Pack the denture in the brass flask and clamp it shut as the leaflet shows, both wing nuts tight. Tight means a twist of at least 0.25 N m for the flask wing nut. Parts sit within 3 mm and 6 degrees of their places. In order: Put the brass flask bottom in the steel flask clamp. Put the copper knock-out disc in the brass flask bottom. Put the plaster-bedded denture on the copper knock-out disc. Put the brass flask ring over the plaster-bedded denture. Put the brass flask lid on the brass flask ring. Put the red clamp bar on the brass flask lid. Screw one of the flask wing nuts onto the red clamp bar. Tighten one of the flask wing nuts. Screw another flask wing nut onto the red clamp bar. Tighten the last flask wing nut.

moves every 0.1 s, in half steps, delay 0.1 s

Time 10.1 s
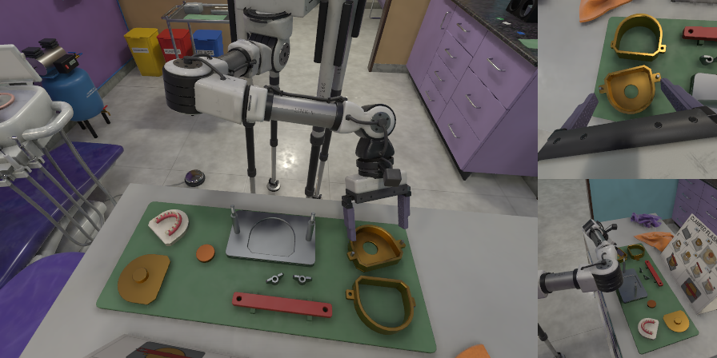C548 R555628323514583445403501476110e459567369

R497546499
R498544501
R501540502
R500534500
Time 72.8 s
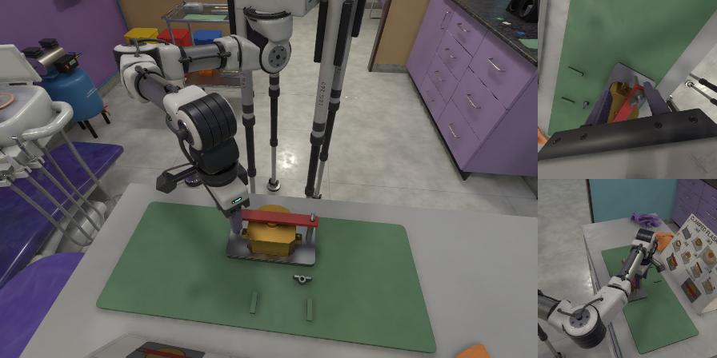C548 R478616327501600500442501581055e424570398

R542498522500478500500e508498489
R532498502500478500500e515504480
R532500484502478499500e522500472
R530500479502478499500e522502472
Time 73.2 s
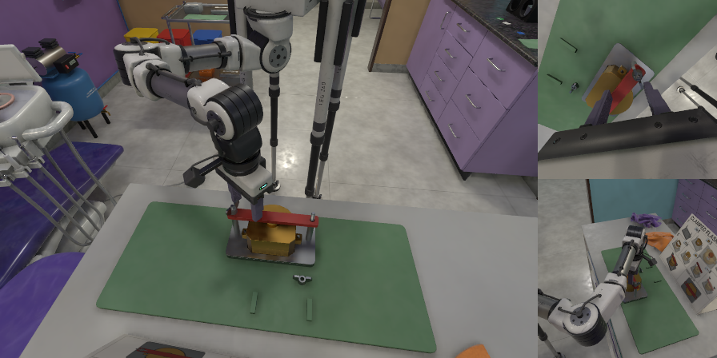C548 R487616331501600500429501571056e425569397

R521500479500478500500e516504479
R500502473500478500500e511504486
R479502461500478500500
R471502463499478498500
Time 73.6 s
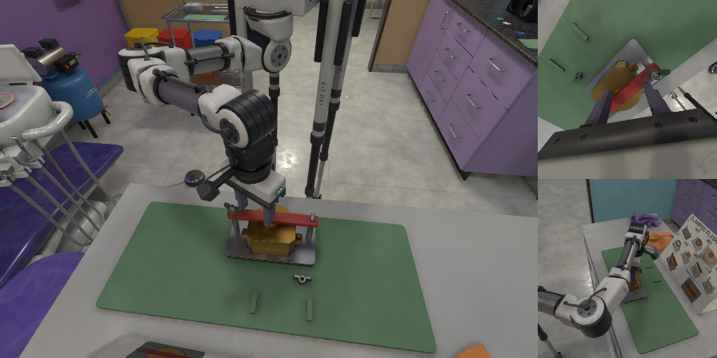C548 R490616327501600501419500559056e429569392

R476502478499478498500
R476500501500478500500
R469500515498478501500
R469500524498478501500
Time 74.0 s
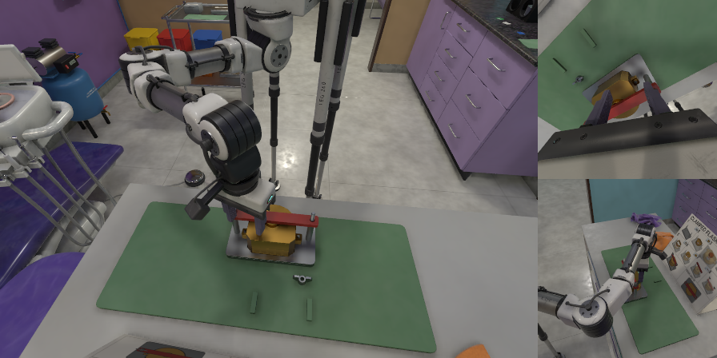C548 R485616322502600501411501545055e429571391

R479500526500478500500
R496500538500478500500e483496524
R509500556500478500500
R516500557501478502500
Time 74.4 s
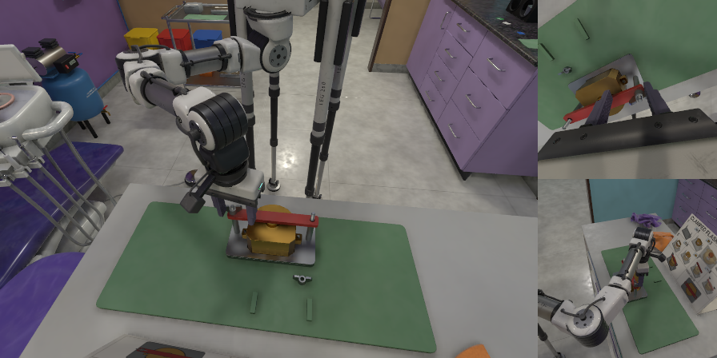C548 R481616328502600500405502530055e425572397

R520500541503478501500
R527500518502478499500
R537500507502478499500
R536500500500478500500
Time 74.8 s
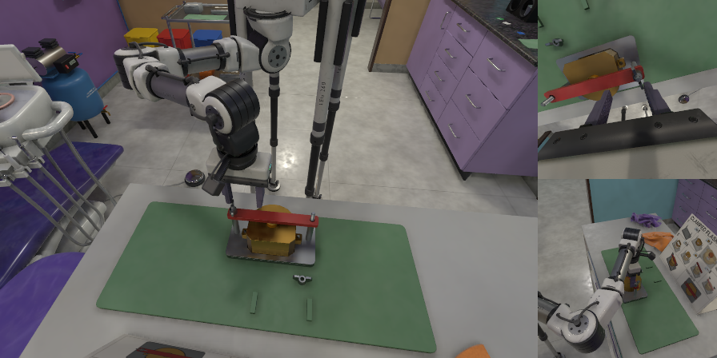C548 R485616336501600501401501515056e423572400

R529500495499478498500
R516500479499478498500e514498482
R509500455500478500500e524496471
R501500453500478500500e521498474
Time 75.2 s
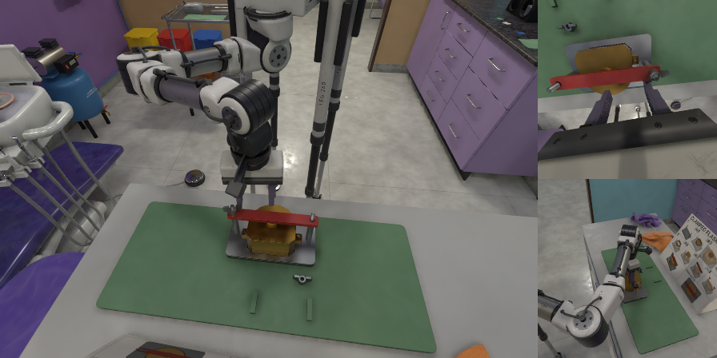C548 R491616335501600501400501499056e426573396

R495500467499478498500
R480500485499478498500
R464500495498478501500
R461502501498478501500
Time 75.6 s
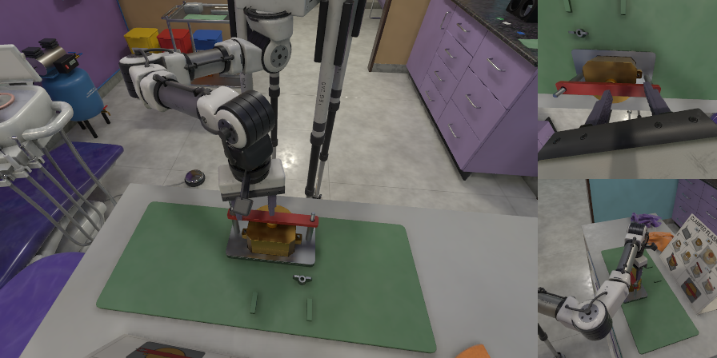C548 R490616328502600501401502483055e428573392

R469502509500478500500
R477500520500478500500
R478500528500478500469
R477502522500484500500e483500524
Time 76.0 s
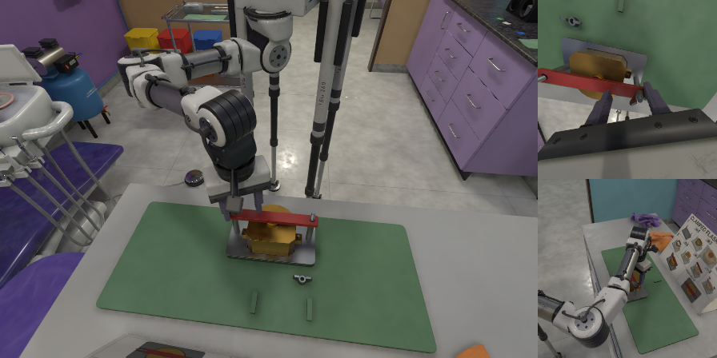C548 R484617330502600501405502468055e425575396

R472504507501492502500
R479506497
R489504496
hold
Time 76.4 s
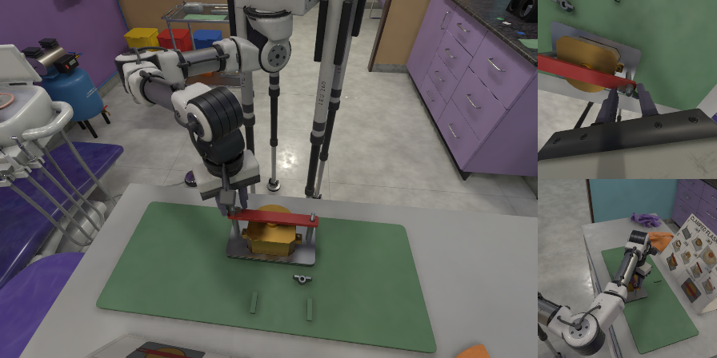C548 R479617332501600501408501460026e422575400

hold
R500500500
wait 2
R500500500500540500500
R500500500500580500500e499492503
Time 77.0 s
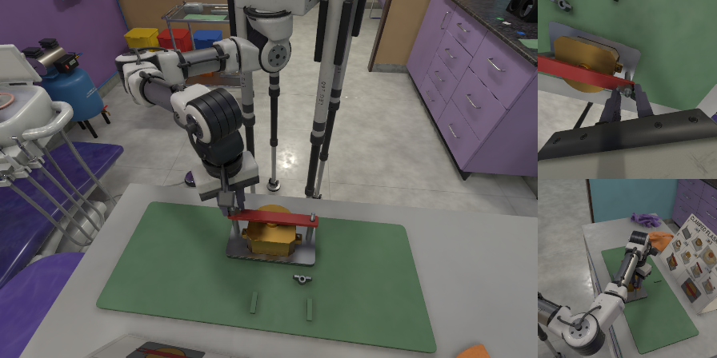C548 R479617332501600501408501461024e422575400

R500500500500600500497
R500500500501600502509e501484502
R500500500501600502500e503478501
R500500500500600500500
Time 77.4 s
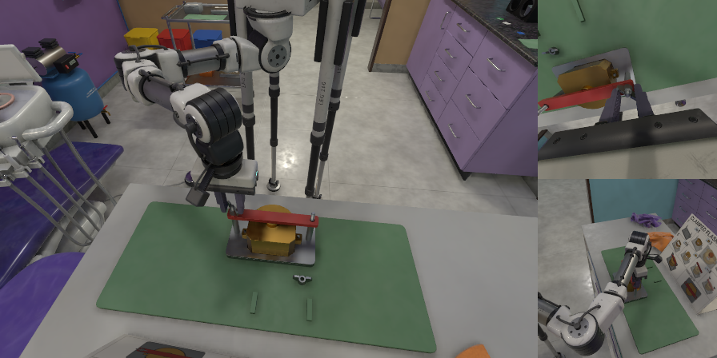C548 R478617332501600501402501522022e422573401

R500500500500600500500e501486502
R500500500500600500500
R500500500501602502500e503480501
R500500500501602502500
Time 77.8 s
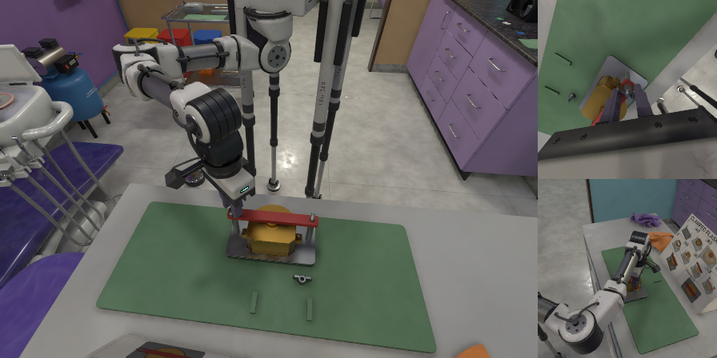C548 R478617332501600501441500580024e422570401

R500500500500600500500e502480504
R500500500500600500500
R500500500500600500500e502480504
R500500500501600502500
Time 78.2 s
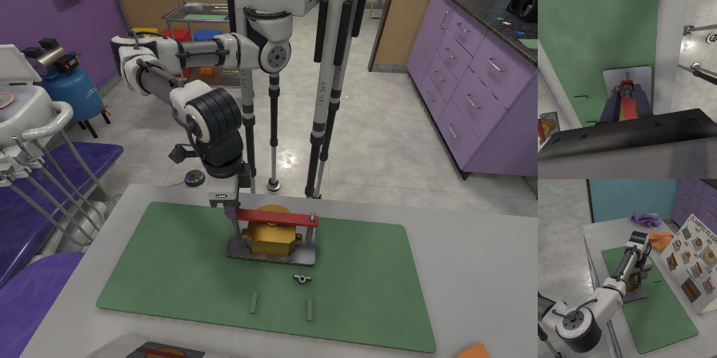C548 R478618332501600500508499600024e422566402

R499500498501592502500e504478503
R499500498500582500500
R499500498500564500500
R500500500500546500500
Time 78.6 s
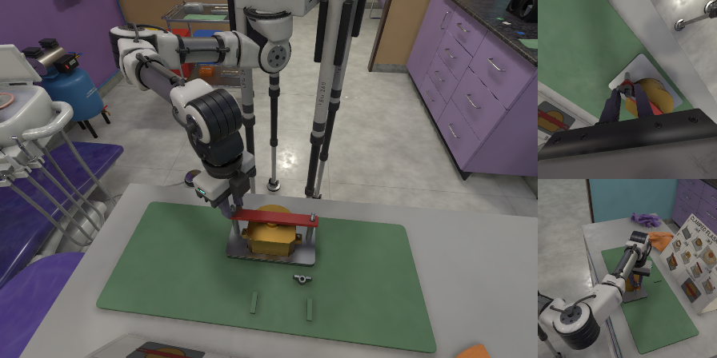C548 R478618332501600501567499574025e423563403

R500500500500526500500
hold
hold
R501500497500502500508
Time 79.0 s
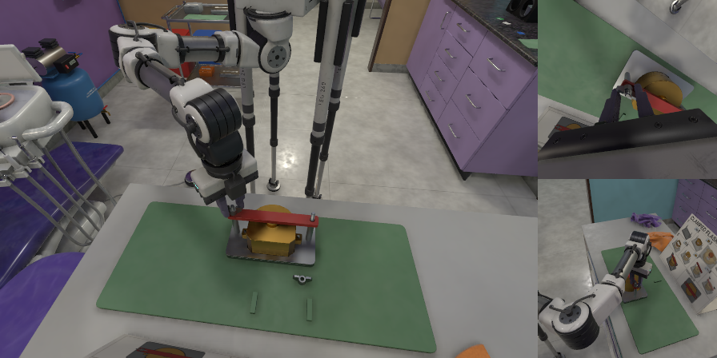C548 R478618332501600501581499559025e423562403

hold
hold
R500500500
R500496500e501490502
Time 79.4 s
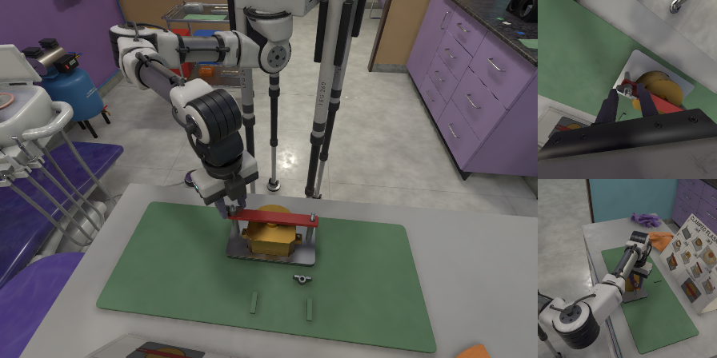C548 R479618332501600501581498558033e423562403

R500476500e504480503
R506456495500496500500
R525452483500484500500
R544466467500472500505
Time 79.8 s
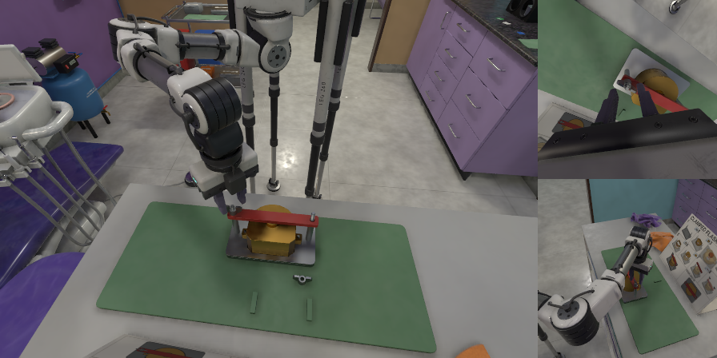C548 R479612331501600501580499560033e424559403

R558490459500464500500
R560510455500462500500e545508442
R560522455500462500500e546512444
R560526455500462500500e547518446
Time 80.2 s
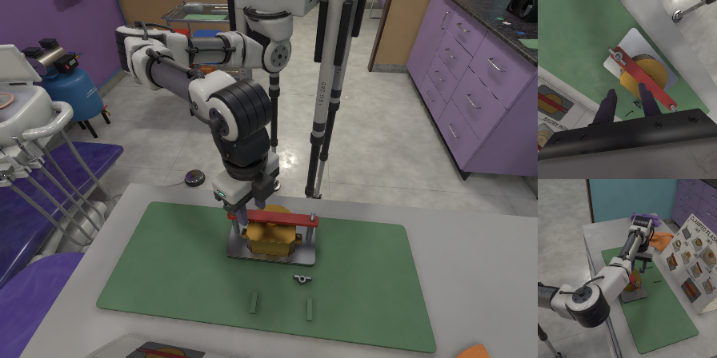C548 R491610322501600501563498578038e431559392

R562530454499460498500e548522448
R562534454497460499500
R560538455497462499500
R559544456500462500503
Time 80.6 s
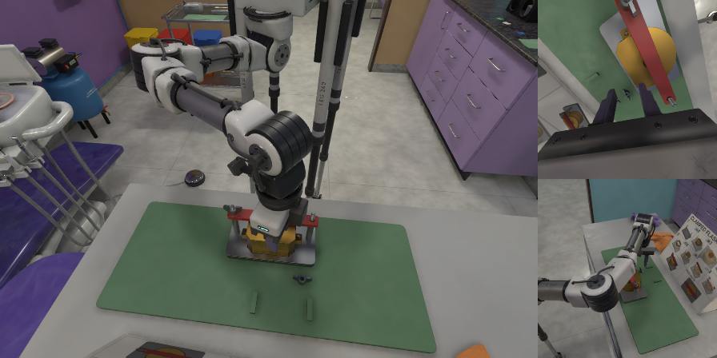C548 R503617313502600501538499592038e442563381

R557558457500464500500e555530458
R551570462498468501500
R532566475498480501500
R514552489498492501503
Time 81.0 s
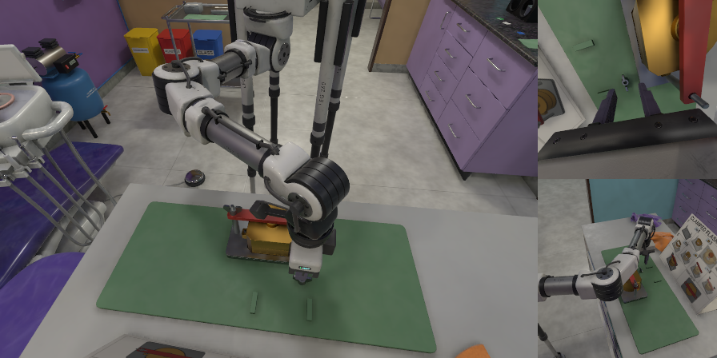C548 R514629305501600501515498599041e453570372

R503530496499500498494
hold
hold
hold
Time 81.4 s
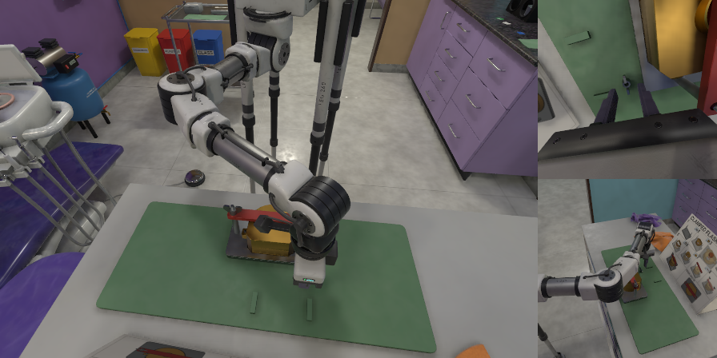C548 R515635304502600501514499599035e454575370

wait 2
R497516499
R497534499498498501500
R497542499
R500538500500500500500e498514501
